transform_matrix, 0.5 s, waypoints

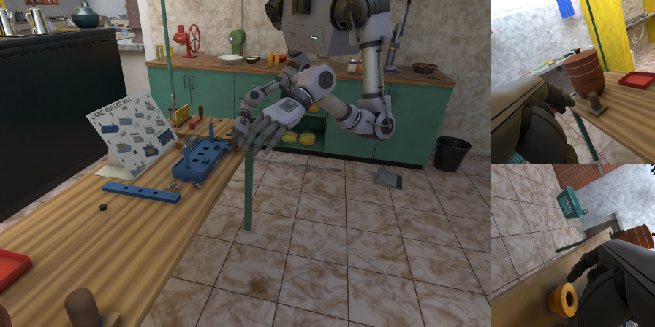R 231 -253 28, 45 -9 -89, 39 92 10, 36, tips 15 12 124, 24 81 126, 5 44 74, -11 40 66, -27 37 59. L 458 326 324, 39 -15 -91, -86 -41 -30, 96, tips 15 12 123, 26 -105 124, 5 -106 125, -16 -106 122, -40 -102 103. Base. Camera 821 917 645, -42 -77 -48, -88 48 1
right matrix: -0.805 0.389 0.449 0.231 0.391 0.916 -0.093 -0.253 -0.447 0.100 -0.889 0.028; gripper: 0.036; thumb: 0.015 0.012 0.124; index: 0.024 0.081 0.126; middle: 0.005 0.044 0.074; ring: -0.011 0.040 0.066; little: -0.027 0.037 0.059
left matrix: 0.326 -0.861 0.390 0.458 -0.901 -0.408 -0.148 0.326 0.286 -0.304 -0.909 0.324; gripper: 0.096; thumb: 0.015 0.012 0.123; index: 0.026 -0.105 0.124; middle: 0.005 -0.106 0.125; ring: -0.016 -0.106 0.122; little: -0.040 -0.102 0.103
base: 0.000 0.000 0.000

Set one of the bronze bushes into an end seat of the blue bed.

right matrix: -0.805 0.389 0.448 0.231 0.391 0.916 -0.093 -0.253 -0.447 0.100 -0.889 0.029; gripper: 0.025; thumb: 0.015 0.018 0.124; index: 0.022 0.072 0.126; ring: -0.011 0.040 0.065
